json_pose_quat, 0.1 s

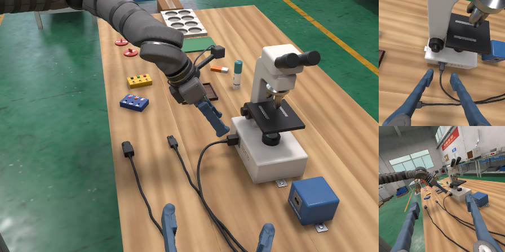R 416 -344 231, 49 87 -7, 85 -50 -17, 124. L 609 10 106, 50 -12 -86, -19 -98 2, 46. Camera 248 -622 658, 32 72 -61, 91 -41 0
{"right": {"position": [0.416, -0.344, 0.231], "rotation": [0.392, -0.662, -0.312, -0.558], "gripper": 0.124}, "left": {"position": [0.609, 0.010, 0.106], "rotation": [0.036, 0.960, -0.091, 0.263], "gripper": 0.046}}

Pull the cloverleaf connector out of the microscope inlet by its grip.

{"left": {"position": [0.615, 0.007, 0.094], "rotation": [0.026, 0.961, -0.092, 0.259]}}
